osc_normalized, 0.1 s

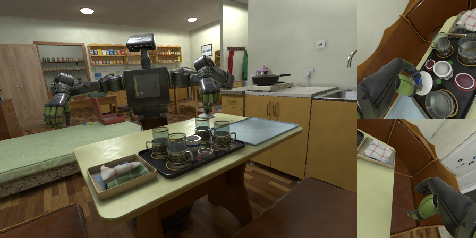R 530 -323 154, 14 0 -99, 99 8 14, 60, tips 15 10 125, 21 84 125, 4 85 126, -12 84 122, -28 87 109. L 541 295 168, -1 0 -100, -100 -6 1, 13, tips 15 -32 124, 23 -60 125, 6 -60 125, -10 -42 56, -22 -42 51. Base. Camera 1335 141 328, -97 4 -23, 5 100 -7

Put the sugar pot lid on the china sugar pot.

[0.000, -0.002, 0.000, 0.000, 0.000, 0.000, -0.25, 0.000, 0.000, 0.000, 0.000, 0.000, 0.000, 0.000, 0.000, 0.000, 0.000, 0.000, 0.000, 0.000, 0.000, 0.000, 0.043, -0.073, -0.009, 0.000, 0.000, 0.000, 1.00, 0.000, 0.000, 0.000, 0.000, 0.000, 0.000, 0.000, 0.000, 0.000, 0.000, 0.000, 0.000, 0.000, 0.000, 0.000, 0.000, 0.000, 0.000]
